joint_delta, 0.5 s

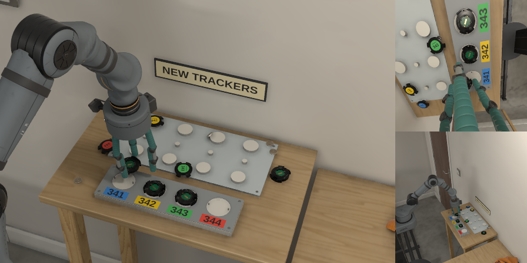R joints -38 53 45 98 -10 37 33, 595 -16 50, 10 -3 -99, -84 -54 -6, 63. Torso joints 855. Base. Camera -305 -474 1104, 69 23 -69, 33 -94 1

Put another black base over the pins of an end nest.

R460533509480450577878497
